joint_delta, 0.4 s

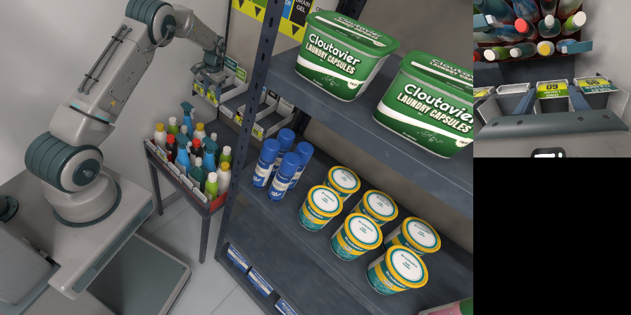R joints 0 51 0 72 0 51 18, 711 -3 351, 9 0 -100, 31 95 3, 64. Torso joints 599. Base. Camera -119 -442 1000, 63 20 -75, 45 -88 14

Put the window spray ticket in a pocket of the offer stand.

R492505494495494503508515 B500500500
